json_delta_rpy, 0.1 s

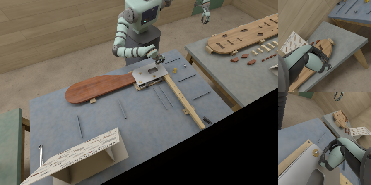R 526 -237 60, 0 0 -100, 24 97 0, 3, tips 15 28 90, 15 49 91, 5 37 53. L 466 355 150, 0 0 -100, -98 20 0, 12, tips 13 -27 104, 18 -52 105, 3 -52 105. Base. Camera 1018 -820 845, -42 31 -85, 62 78 -3

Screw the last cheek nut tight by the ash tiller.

{"right": {"position": {"x": -3.7, "y": 1.4, "z": -0.3}, "rotation": {"roll": 0.3, "pitch": -0.6, "yaw": 0.0}, "grip": 0.00}, "left": {"position": {"x": 0.1, "y": 0.3, "z": -0.1}, "grip": 0.16}}
